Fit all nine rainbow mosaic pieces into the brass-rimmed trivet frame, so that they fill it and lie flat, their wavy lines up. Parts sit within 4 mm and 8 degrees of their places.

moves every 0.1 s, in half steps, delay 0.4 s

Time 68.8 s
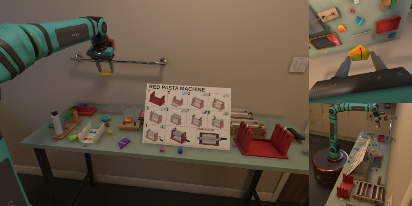C524 R436552469503594534401500510059

R544498493 B506517500
R544498493 B507517500
R544498493 B507517500
R542498493 B507516500
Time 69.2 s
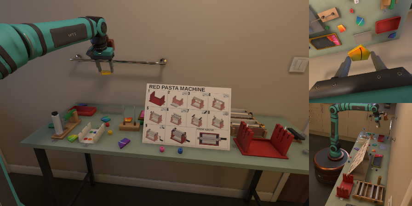C524 R436552469503594534401500510059

R542496491 B507516500
R542496493 B507516500
R542496495 B506516500
R542496495 B506516500
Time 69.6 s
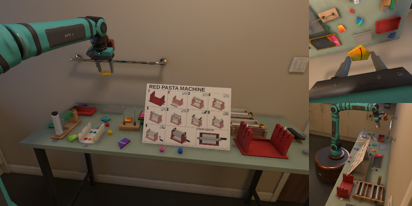C524 R436552469503594534401500510059

R542498493 B507516500
R542498493 B507516500
R542498493 B506516500
R542496493 B506516500
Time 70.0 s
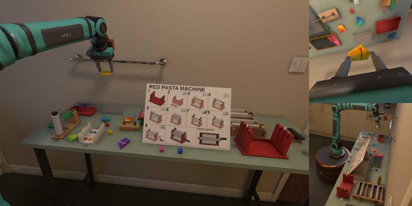C524 R436552468503594534401500510059

R540496493 B506516500
R538498495 B507516500
R540498493 B507515500
R540496493 B506515500
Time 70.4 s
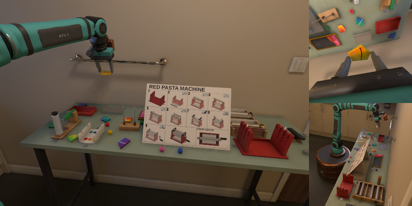C524 R436552468503594534401500510059

R540496493 B506515500
R538496493 B506515500
R536498494 B506515500
R538498493 B506515500
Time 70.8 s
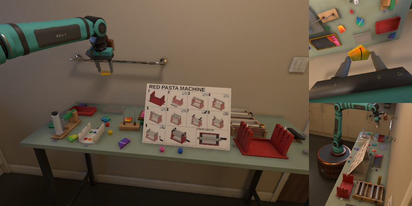C524 R435552468503594534401500510059

R538496493 B506514500
R538496493 B506514500
R538498493 B506514500
R536498492 B505514500
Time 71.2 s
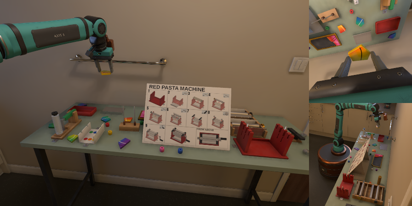C524 R435552468503594534401500510059

R534498494 B505514500
R536496492 B506514500
R534496494 B506514500
R534496494 B505513500
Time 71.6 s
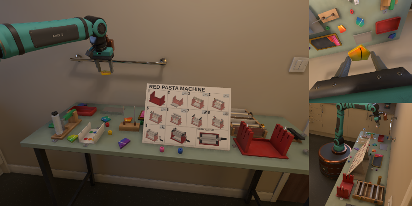C524 R435552468503594534401500510059

R534496492 B505513500
R536498492 B505513500
R532498494 B505513500
R532498494 B505512500
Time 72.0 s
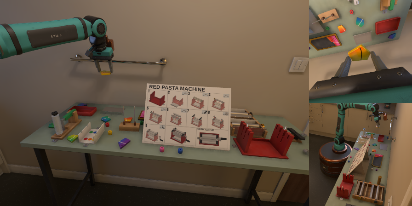C524 R435552468503594534401500510059

R532496494 B505512500
R532496492 B505512500
R530496492 B505512500
R530496494 B505512500
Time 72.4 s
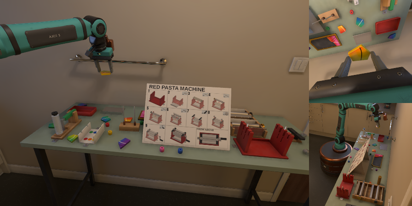C524 R435552468503594534401500510059

R530498494 B505512500
R528498494 B505511499
R528496494 B505511499
R528496494 B504511500
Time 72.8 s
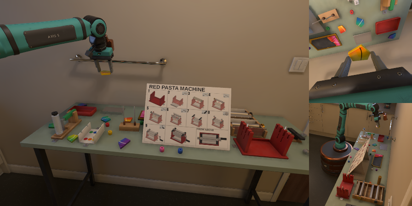C524 R435552468503594534401500510059

R526496494 B504511500
R528498492 B504510500
R528498494 B504510500
R526498494 B504510500
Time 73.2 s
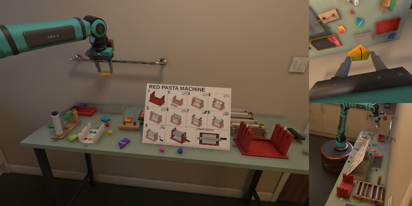C524 R435552468503594534401500510059

R524496494 B504510500
R522496494 B504510500
R524496494 B504509500
R524496494 B504509500
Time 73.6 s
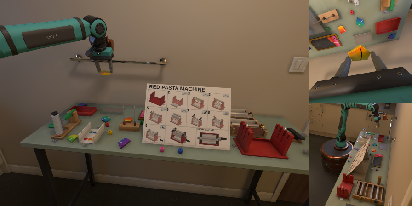C524 R435552467503594534401500510059

R524498494 B504509500
R522498494 B503509500
R520496496 B503508500
R520496496 B503508500
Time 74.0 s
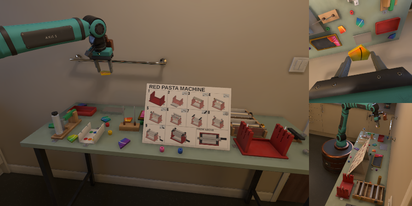C524 R435552467503594534401500510059

R518496496 B503508500
R518498494 B503508500
R518496492 B503507500
R518498494 B503507500
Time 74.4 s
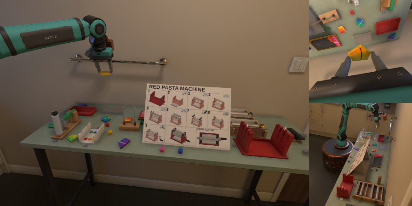C524 R435552467503594534401500510059

R518496496 B503507500
R516496496 B503506500
R514496496 B503506500
R516498496 B502506500
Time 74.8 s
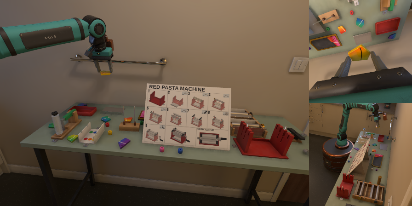C524 R435552467503594534401500511059

R514496496 B502506500
R514496494 B502505500
R512498496 B502505500
R512498496 B502505500
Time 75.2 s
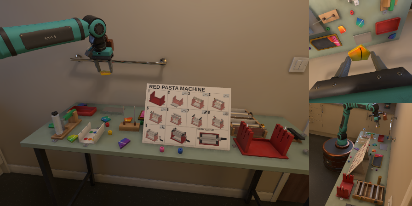C524 R435552467503594534401500510059

R510496496 B502505500
R510496496 B502505500
R510496496 B502504500
R510498496 B502504500
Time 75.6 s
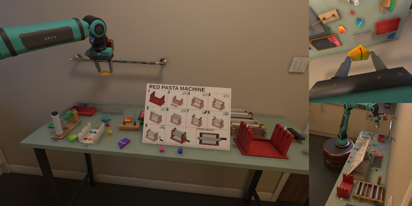C524 R435552467503594534401500510059

R510498496 B501503500
R506498496 B501503500
R506496494 B501503500
R504496496 B501503500
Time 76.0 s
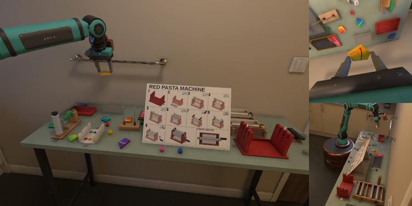C524 R435552467503594534401500511059

R504496496 B501502500
R506496496 B501502500
B501502500
R502496496
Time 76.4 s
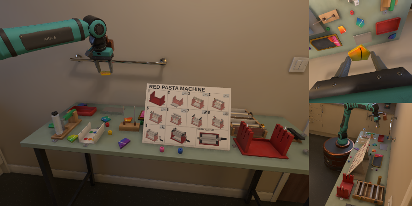C524 R435552467503594534401500511059

B501501500
R502496496
R500496498
R502496496 B500501500
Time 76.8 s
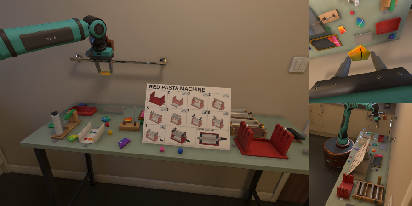C524 R435552467503594534401500510059

hold
hold
hold
R500498498
